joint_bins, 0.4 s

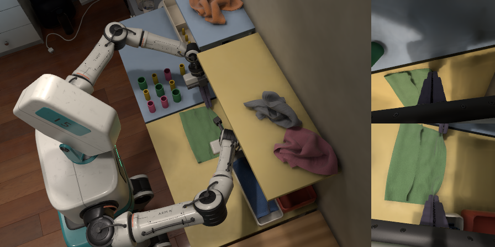R joints 96 12 -118 75 110 -49 -33, 536 17 28, 8 30 -95, 100 -4 7, 2. L joints 91 47 -111 77 -61 58 -75, 545 232 30, 5 -41 -91, 100 -4 7, 2. Torso joints 301. Base. Camera 267 -600 1515, 9 46 -88, 93 -35 -9

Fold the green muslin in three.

152 138 108 178 91 165 176 0 140 155 122 176 102 102 148 0 129 128 128 128
